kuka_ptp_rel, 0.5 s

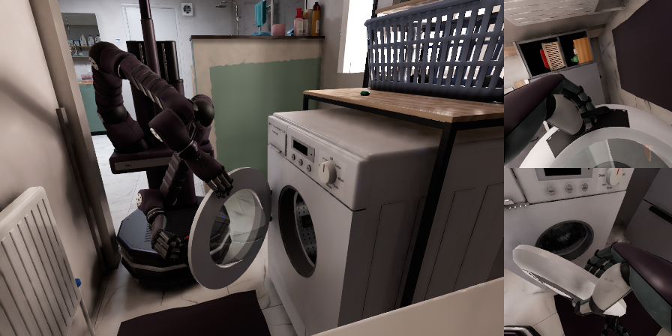R joints -27 55 5 79 12 35 -13, 571 177 689, -43 21 -88, 71 67 -18, 57, tips 15 5 140, 21 77 141, 4 77 141, -12 78 136, -27 80 120. L joints -6 82 7 106 -147 86 86, 613 49 482, 45 76 -47, -86 51 1, 6, tips 15 -36 139, 20 -58 140, 4 -55 139, -12 -50 134, -28 -57 120. Torso joints 301. Camera 1359 79 1051, -90 25 -36, 27 96 -2

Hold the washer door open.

R: GRIP(41.0)
R: SET_thumb({thumb_x 0.2, thumb_y 4.2, thumb_z 0.0})
R: SET_index({index_x 0.0, index_y -6.1, index_z -0.1})
R: SET_middle({middle_x 0.0, middle_y -7.5, middle_z 0.0})
R: SET_ring({ring_x 0.0, ring_y -7.4, ring_z 0.1})
R: SET_little({little_x 0.0, little_y -7.6, little_z 0.0})
L: GRIP(0.0)
L: SET_thumb({thumb_x -1.0, thumb_y 5.0, thumb_z 3.0})
L: SET_index({index_x 0.7, index_y -2.1, index_z 1.2})
